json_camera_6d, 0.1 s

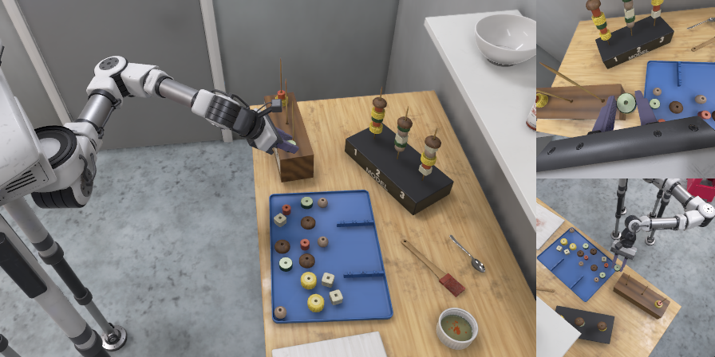R 56 -90 1243, 70 27 66, 34 69 -64, 33. Base. Camera 1044, -5 -67 -74
{"arm": {"position": [0.056, -0.090, 1.243], "rotation": [0.624, -0.676, -0.392, 0.339, 0.686, -0.643], "gripper": 0.033}, "base": [0.000, 0.000, 0.000]}

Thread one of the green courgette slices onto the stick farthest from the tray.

{"arm": {"position": [0.034, -0.140, 1.249], "rotation": [0.634, -0.655, -0.412, 0.298, 0.698, -0.651], "gripper": 0.032}, "base": [0.000, 0.000, 0.000]}
